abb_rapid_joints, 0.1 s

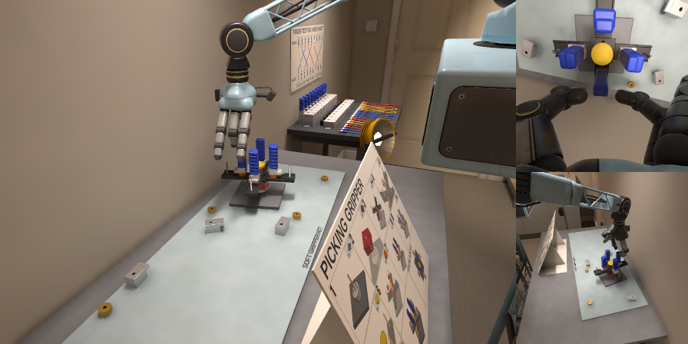R joints 69 80 69 109 -88 66 -69, 643 -226 187, 2 -1 -100, -29 96 -1, 41, tips 0 -34 158, 30 122 160, 0 30 160, -30 120 161. Torso joints 692. Camera 173 515 505, 44 -79 -43, -88 -47 -4
MoveAbsJ [69.1,80.0,68.8,109.0,-88.1,66.2,-69.2], vmax, fine, tool0;
g_MoveTo 40.9;
Set_thumb [0.0,-33.9,157.8];
Set_index [30.3,121.9,159.6];
Set_middle [0.0,30.4,160.0];
Set_ring [-30.3,120.0,160.8];
Set_torso [692.1];

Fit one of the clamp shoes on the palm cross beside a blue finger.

MoveAbsJ [68.3,79.5,69.8,109.9,-87.6,66.9,-71.1], vmax, fine, tool0;
g_MoveTo 38.5;
Set_thumb [0.0,-32.5,157.8];
Set_index [30.3,125.0,156.9];
Set_middle [0.0,30.2,159.8];
Set_ring [-30.3,124.8,156.8];
Set_torso [694.1];
